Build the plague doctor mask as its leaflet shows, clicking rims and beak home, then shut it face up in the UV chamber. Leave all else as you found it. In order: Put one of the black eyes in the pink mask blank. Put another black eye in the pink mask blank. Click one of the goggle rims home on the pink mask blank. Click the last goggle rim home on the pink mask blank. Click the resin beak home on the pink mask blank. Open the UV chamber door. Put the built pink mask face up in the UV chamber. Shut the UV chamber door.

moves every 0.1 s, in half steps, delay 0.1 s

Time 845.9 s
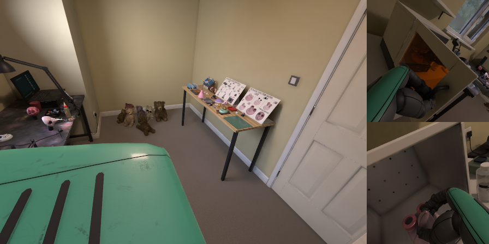C530 R309666171459554426412498547026t517525625i524564625m506567625r490543556l478542551e385647273 L400655153491534594599499510000t515462624i521450626m504447624r487445621l472450609e499608139

R445510479e482468460
R471520492m499490497
R493520499
R499512503
hold
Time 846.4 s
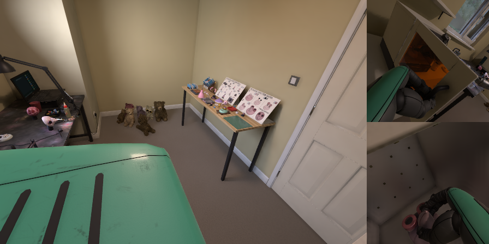C530 R302670168459554426412498547026t517525625i524564625m505568625r490543556l478542551e383643267 L400655153491534594599499510000t515462624i521450626m504447624r487445621l472450609e499608139

hold
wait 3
R501502502
R501506502
R500508500
R500508500
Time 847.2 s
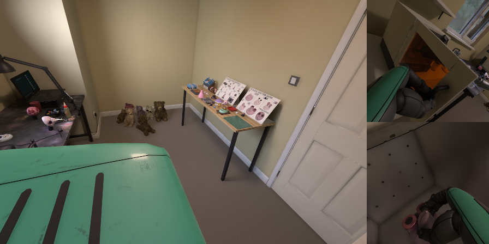C530 R302671168459554426412498547026t517525625i524564625m505568625r490543556l478542551e383643267 L400655153491534594599499510000t515462624i521450626m504447624r487445621l472450609e499608139

R501506502
R501508502
R501510502
R501498502 L500498500t503484494i500509497
hold
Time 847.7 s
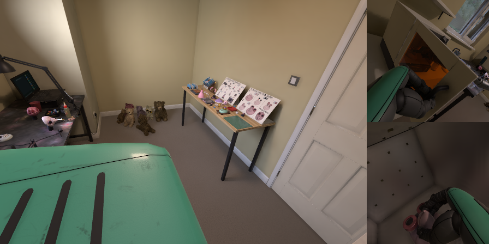C530 R302672168459554426412497547026t517525625i525564625m505568625r490543556l478542551e383643266 L400655153491534594599499510000t515462624i521450626m504447624r487445621l472450609e499608139

R498498501
hold
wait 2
R501498502t501518496i498492498m500491497
R502498504t500507499i499497499m500496499
Rt500499500i500501500m500501500
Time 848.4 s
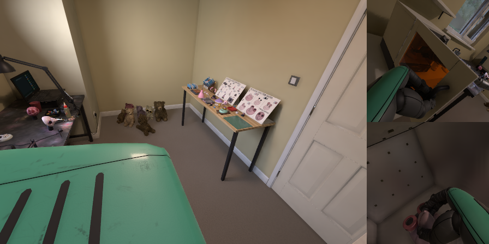C530 R302672168459554427412498547026t516524625i524564625m505568625r490543556l478542551e383643267 L400655153491534594599499510000t515462624i522450626m504447624r487445621l472450609e499608139

R502498504
R502496504t500499500i500502500m500502500
R503496505t500499500i500502500m500502500
R505490511t500496500i500505500m500505500
R510484520t500492499i500512500m500509500r500500503l500500503 L501498502
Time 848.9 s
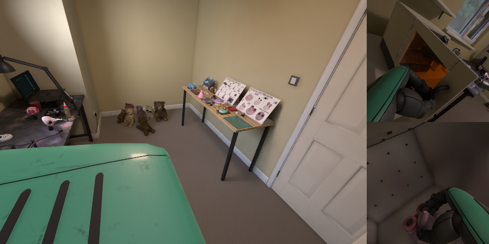C530 R302672169459554426412498547031t516522625i524566625m505570626r490543556l478542551e383644268 L400655153491534594599499510000t515462624i522450626m504447624r487445621l472450609e499608139

R525474537t499487499i500516500m501514500r500499504l500498505
R545468549i500514500m501510500r500496505l500499503 L500496504t504483494
R569472553t499494500r500498505l501498505 L495496521500492500500
R588482545r500500504e525532563 L492496542500484500500
R598488543i499501500r500500504e530530559 L486498565500474500500
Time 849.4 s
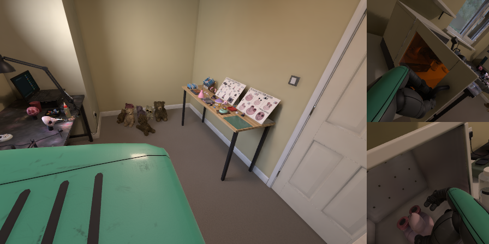C530 R314666179459554426412498547060t515509624i524584625m506584626r490540562l479540557e387652283 L399655156488534593599499513000t516462624i522450625m504447624r487445620l472450609e503608139

R598490545500500500500r500500502l500500502e531526556 L478496581500468500500
R589492556504500498500r500500502e529522562 L469498589500464500500
R572492571507500496500r500500501l500500501e522514572 L462498589500462500500
R539494590510498493500e508502583 L455498588500462500500
R508496601512496492500e497488593 L448498584500462500500
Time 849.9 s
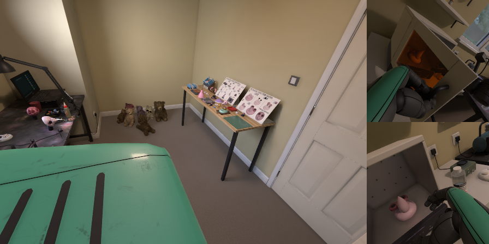C530 R336663197461558429412498547060t515509624i523584625m506584626r490541566l479539560e393656301 L389655179458533584589499545000t516462624i522450626m504447624r487445620l472450609e509611141

R484496606515496490500e488474596 L441500579500462500500
R472496606516496492500e484464593 L435498575499462498500
R468496606516496492500e483456591 L431498568500462500500
R468496606517496489500e485448590 L425498565498462501500e423580543
R468496606517496489500e487438589 L420500558498462501500e410572552
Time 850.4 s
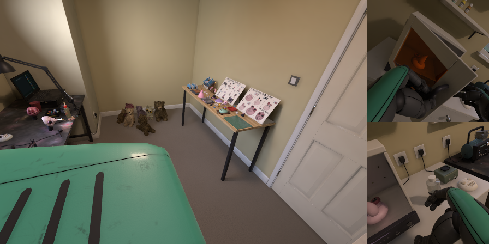C530 R331663222468569435410499544060t515509624i523584625m506584626r490540566l479539560e390647325 L373655195435534568572499570000t516462624i522450626m504447624r487445621l472450609e497630148

R467496604516496492500e489430586 L414500552500462500500e401566561
R470496600516498492500e494426581 L411500545500462500500e398558574
R472496595516498492500e497426571 L410500539500460500500e395546582
R477496574513498494500e502438553 L406500531500460500500e395532589
R484498553509498496500e505458536 L404502523500462500500e395518593
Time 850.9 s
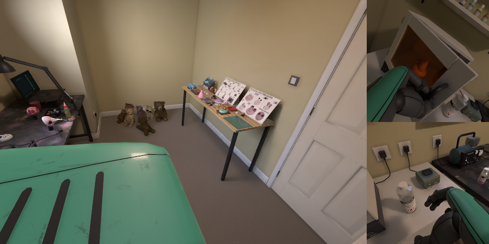C530 R324663248475580445409500541060t515509624i523584625m506584626r490540566l479539560e389629345 L350655205416534542544499590000t516462624i522450626m504446624r487445621l472450609e471643167

R492498529e504478516 L405502516497464499500
L409502510497464499500e401480588
L425502506499468498500e412466571
L442502505500476500500t501484494r501501500e429460551
R500498500 L457502504500482500500e446460539
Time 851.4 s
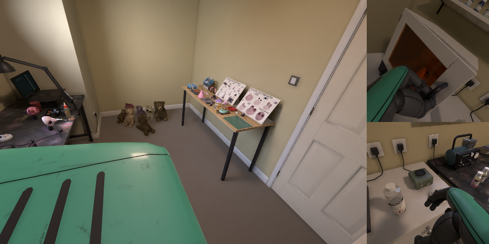C530 R322663253477582447408500540060t515509624i523584625m506584626r490540566l479539560e389626347 L327655206407534514515499599000t517462624i522450626m504446624r487444621l472450609e448638185

L469500505497486499500e456462533
L480500505497492499500e473476522
hold
hold
hold
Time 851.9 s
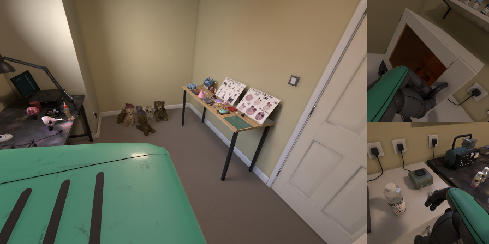C530 R322663252477582447409500540060t515509624i523584625m506584626r490540566l479539560e389626347 L322655205406534506506499600000t516461624i522450626m504446624r488444621l472450609e442633190

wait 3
Lm500502499r500502499
hold
R500498504
hold
R501500502
L495502507t500492497i499505498m500501499r500501500
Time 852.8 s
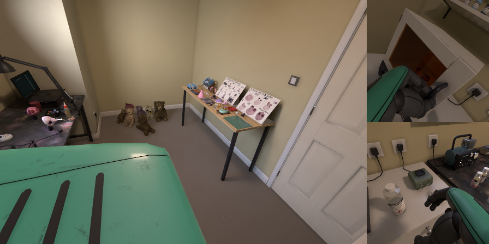C530 R322663253477582447409500540060t515509624i523584625m506584626r490540566l479539560e389626348 L322655205406534506506499600000t516461624i522450626m504446624r488444621l472450609e442633190

L492502506t501500500i500499500m500501500r500501500
L489502505t500501500m500499500r500499500l500499500
L488502504t500501500i500499500m500498500r500498500l500498500
L487502504t500501500i500498501m500497500r500497500l500497500
L488502504t500502500i500497501m500496500r500496500l500496500
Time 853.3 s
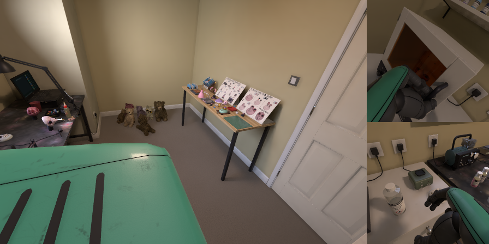C530 R322663253477582447409500540060t515509624i523584625m506584626r490540566l479539560e389626347 L320655204406534506506499600003t517464624i522448626m504444624r488443621l472449609e441632191

L487502502t499509500i500488500m500491501r500491500l500489500
L488502499t499514500i499479497m500486501r500491500l499482500
L489500496t499516500m500483501r500487501l500479500
L491500496t499510500i499485499m500489501r500489501
L491500496r500493500l501492500
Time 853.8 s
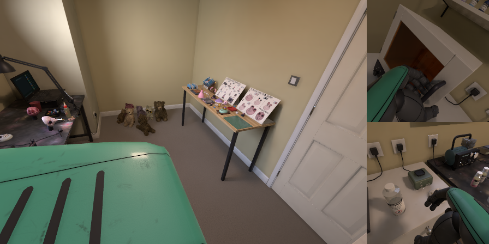C530 R322663253477582447409500540060t515509624i523584625m506584626r490540566l479539560e389626348 L317655205406534506507500600036t515480625i521432623m504426625r488428622l472426609e440631193

L502500499t500501500i500491503r500497500
Li500490503
Li500490502
hold
Li501490501
Li501490501
L504500494i501489501
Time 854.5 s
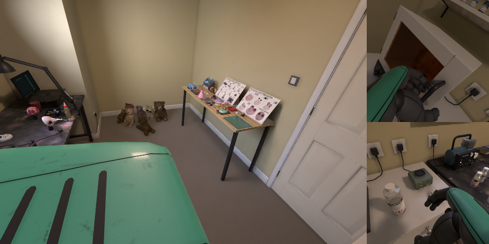C530 R323663253477582447409500540060t515509624i523584625m506584626r490540566l479539560e389626348 L318654205406534506507500600039t515481625i521428625m504425625r488425622l473423610e440631193

L522492491e511500468
L546482490i501491501e520500443
L574474492500500500500i500501500e538510429
L593470494i500506500e556528434
L597466494i499507499
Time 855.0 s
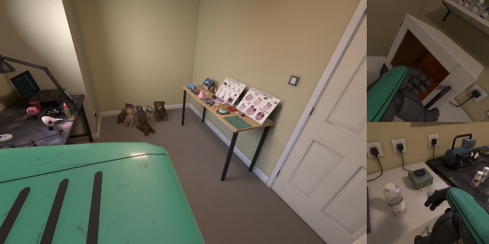C530 R322663253477582447409500540060t515509624i523584625m506584626r490540566l479539560e389626347 L329651203406534506506499600044t515481625i521419626m504425625r488425622l473423610e448634179

L590466493
L572476495
L547484496i500501500
L523492497
hold
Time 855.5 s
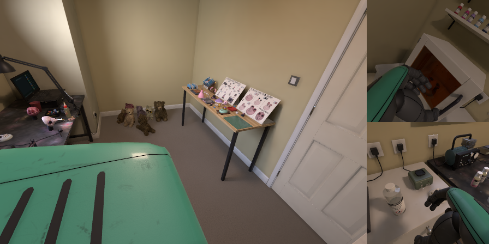C530 R322663253477582447409500540060t515509624i523584625m506584626r490540566l479539560e389626348 L348644202406534506506499600041t515481625i521425625m504425625r488425622l473423610e458637171

hold
hold
hold
hold
hold
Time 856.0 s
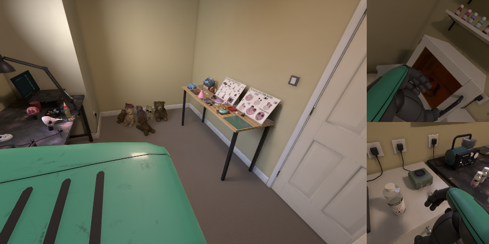C530 R322663253477582447409500540060t515509624i523584625m506584626r490540566l479539560e389626347 L348644202406534506506499600041t515481625i521426625m504425625r488425622l473423610e458637171

hold
hold
hold
hold
hold
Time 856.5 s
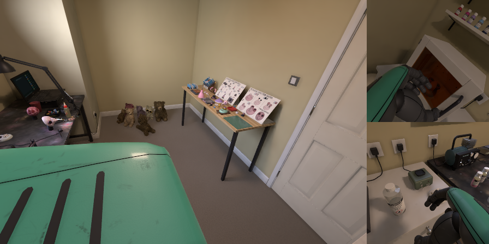C530 R322663253477582447409500540060t515509624i523584625m506584626r490540566l479539560e389626347 L348644202406534506506499600041t515481625i521426625m504425625r488425622l473423610e458637171

done
